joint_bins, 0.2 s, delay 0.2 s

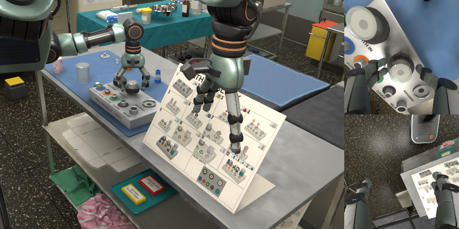R joints -14 129 120 118 -59 -63, 409 -384 364, 0 0 -100, 0 100 0, 126, tips 0 -75 146, 12 74 147, -12 74 147. L joints 5 24 99 25 -103 168, 438 358 81, 0 0 -100, 96 -28 0, 60, tips 0 39 146, 12 -38 147, -12 -38 147. Torso joints 861. Base. Camera 99 -913 736, 32 80 -51, 94 -34 6

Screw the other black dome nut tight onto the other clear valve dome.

128 128 128 128 128 128 255 128 128 128 128 128 128 128 128 128 128 128 128 128 128 128 102 128 123 128 128 132 128 128 132 128 128 128 128 128
